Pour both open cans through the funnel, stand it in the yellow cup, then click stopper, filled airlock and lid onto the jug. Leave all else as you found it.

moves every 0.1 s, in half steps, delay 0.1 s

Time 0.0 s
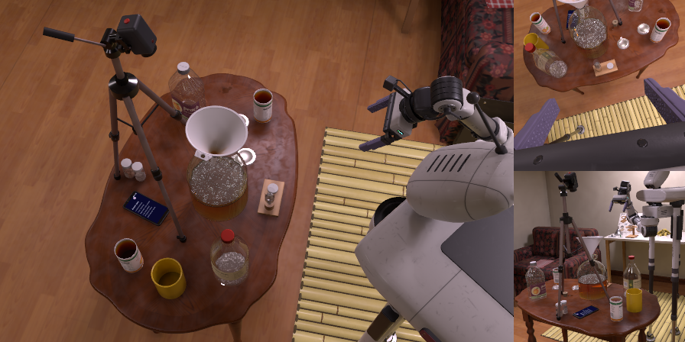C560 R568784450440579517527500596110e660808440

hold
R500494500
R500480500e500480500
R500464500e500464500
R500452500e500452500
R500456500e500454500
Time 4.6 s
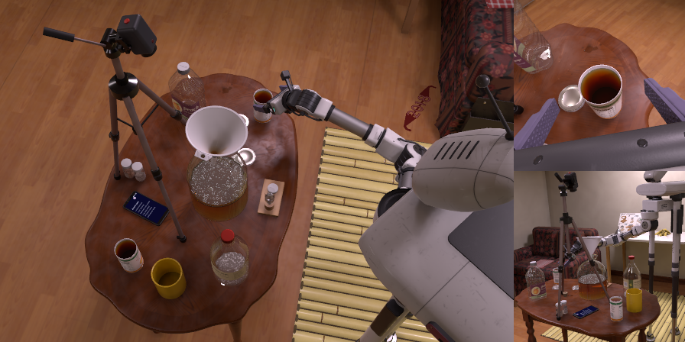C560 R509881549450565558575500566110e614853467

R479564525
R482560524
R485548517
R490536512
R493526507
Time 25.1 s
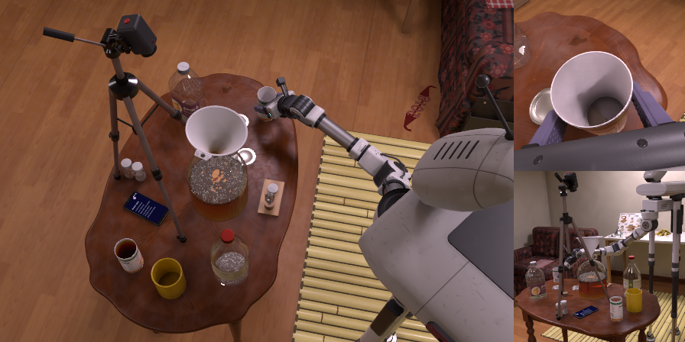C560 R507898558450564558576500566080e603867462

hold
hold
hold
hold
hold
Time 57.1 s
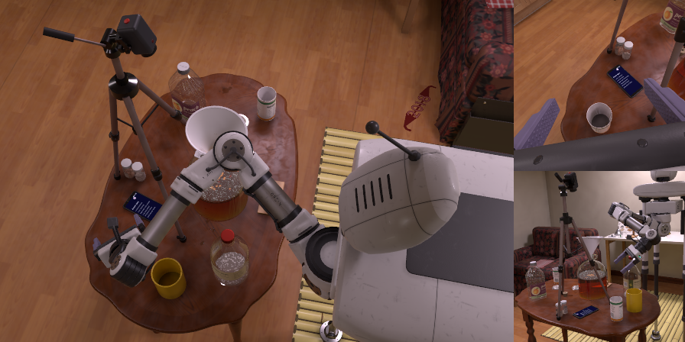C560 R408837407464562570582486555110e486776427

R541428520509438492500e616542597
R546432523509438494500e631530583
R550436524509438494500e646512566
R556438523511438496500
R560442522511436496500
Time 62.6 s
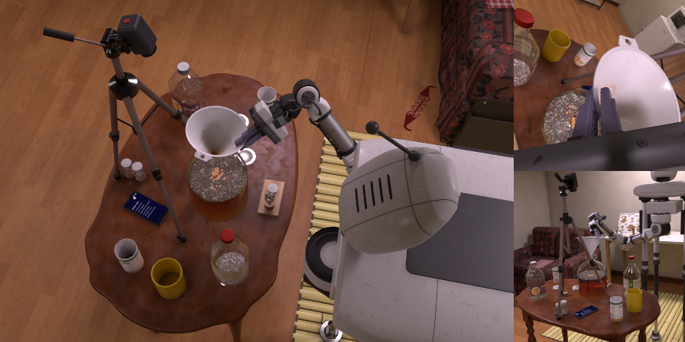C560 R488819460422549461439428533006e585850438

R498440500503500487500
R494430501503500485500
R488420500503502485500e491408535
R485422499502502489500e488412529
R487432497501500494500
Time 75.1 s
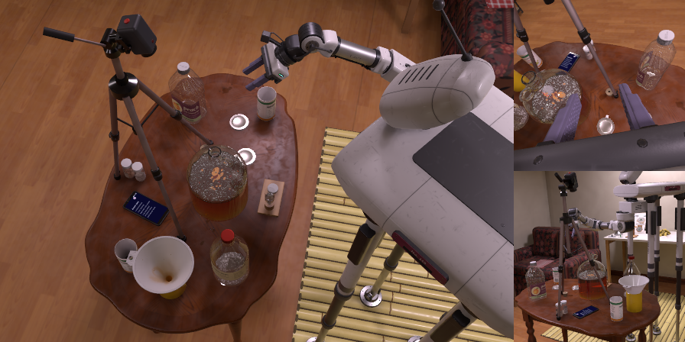C560 R491821517424564486482500598050e618819515

R442620506498456502500
R444620505500456502500
R444618507501458504500
R444618507499460504500
R443618512498460502500
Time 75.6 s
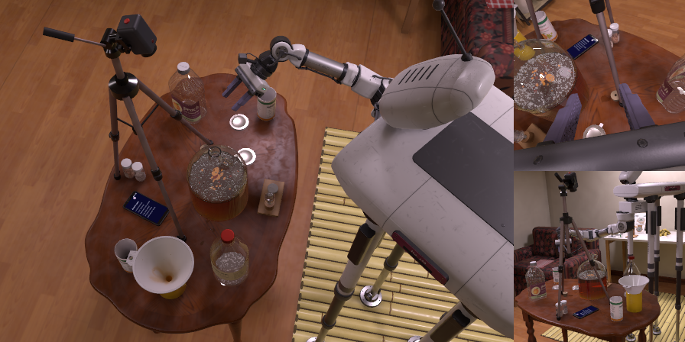C560 R477850519433561458447500585050e601839518

R443618512498458502500
R449608509500460502500
R458596503500466500500
R469574496500478500500
R478558490500488500500
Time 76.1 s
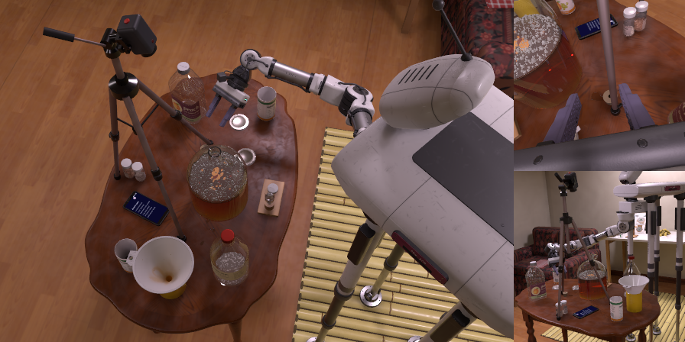C560 R464877521449559437422500563050e577848519

R481548488
R483544487502498500500
R485540487
R487534488
R493522493
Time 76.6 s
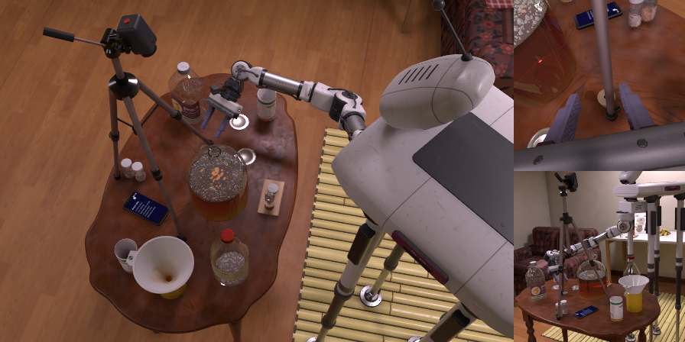C560 R459890517452559435420500560050e569853517

hold
hold
hold
R495514497500494500500
R492530491500486500500
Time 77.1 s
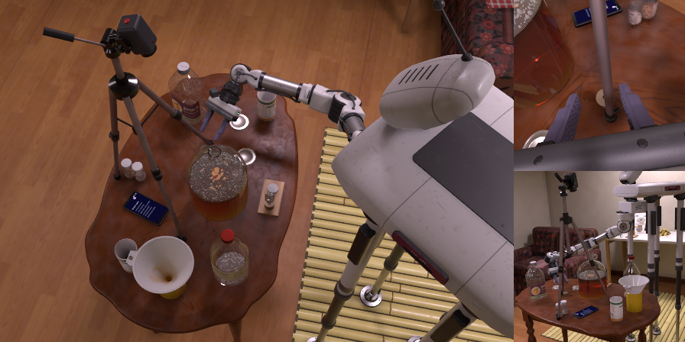C560 R459891517452559435420500560050e569853516

R489544488500480500500
R489546488500476500500
R487546488500476500500
R487542488500478500500
R492538491502484500500
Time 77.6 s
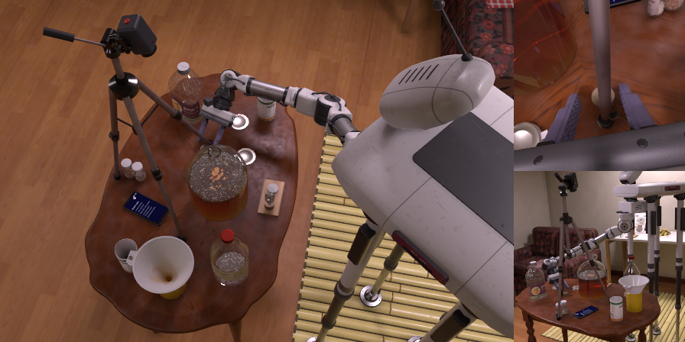C560 R456902514464559427410500544050e557853514

R494528493502488500500
R497516496500492500500
R498506498500496500500
hold
hold
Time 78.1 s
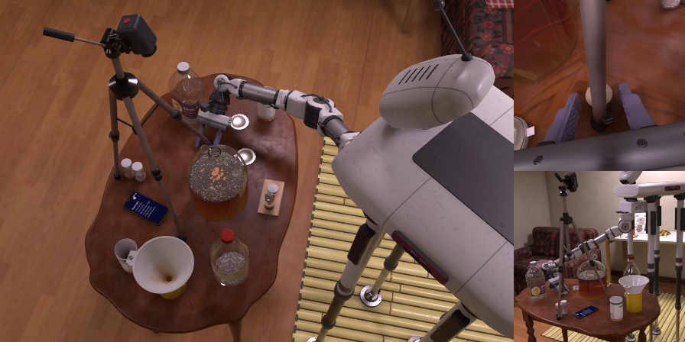C560 R455907513470559425407500537050e549853512

hold
R500500500500500500460
R500500500500500500460
R500500500500500500460
R500500500500500500460
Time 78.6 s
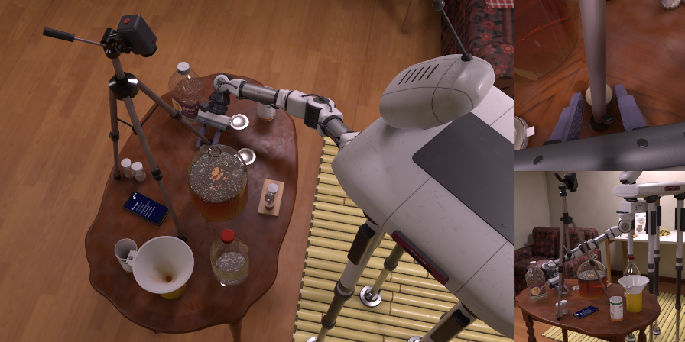C560 R455907513470559425407500537034e549853512

hold
hold
hold
hold
hold
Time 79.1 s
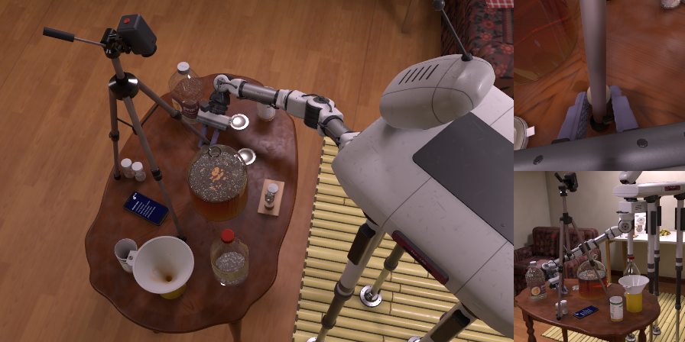C560 R455907513470559425407500537028e549853512

hold
R496498491496498501500
R494498479495498503500
R492498471493496504500
R492498471491496504500
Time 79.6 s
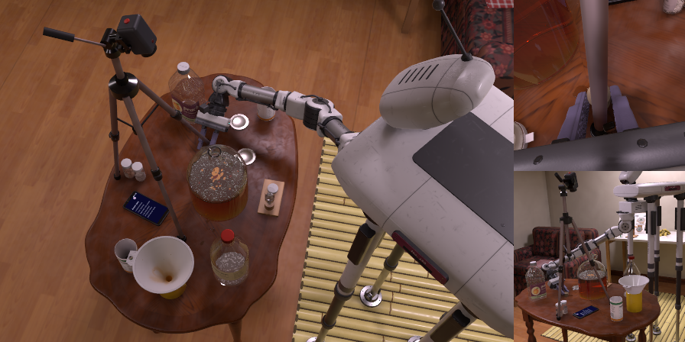C560 R454906510470556423407500536028e549854512

R492498471490496502500
R492500473490496502500
R493498475492496502500
R491498477493498504500
hold
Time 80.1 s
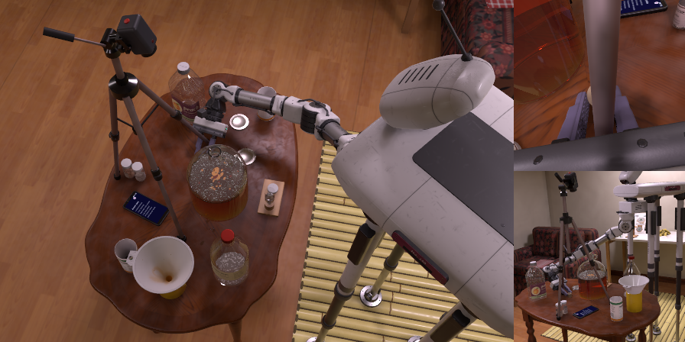C560 R452906504472550418405500533028e546856510

R499500494
hold
hold
hold
R500500500500498500513
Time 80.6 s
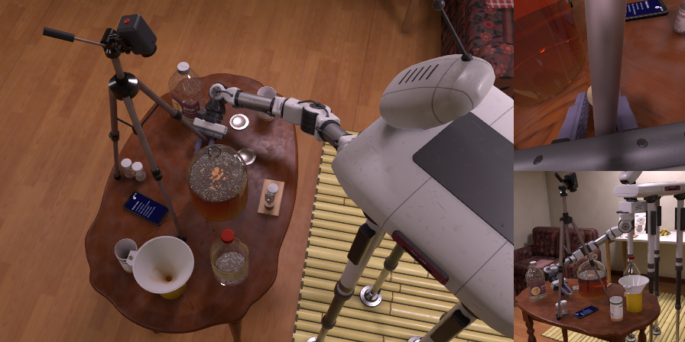C560 R452906503471549418406500533028e546857509

hold
hold
hold
hold
hold
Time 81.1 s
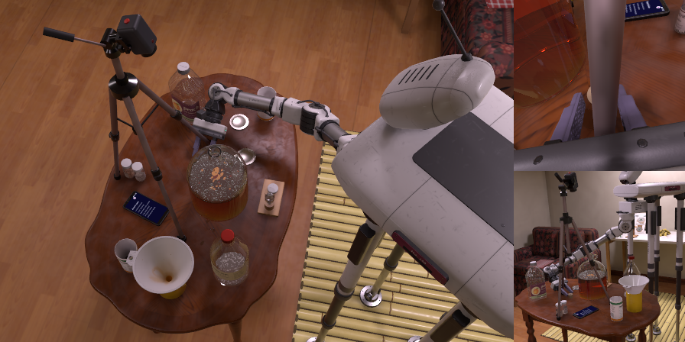C560 R452906503472549417405500532041e546857509

hold
hold
R501494514502506500500
R504486528504510497500
R506480540504514497500
